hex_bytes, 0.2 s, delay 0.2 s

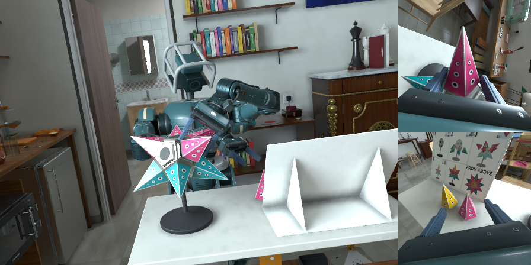R 149 377 1183, 58 45 -68, -70 -16 -70, 88. L -44 234 943, -61 70 -39, -76 -64 4, 75. Base. Camera 512, -2 21 98, 99 12 0

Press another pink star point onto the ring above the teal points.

7FB8038097FD7F77F8324800800800800800800682800800800
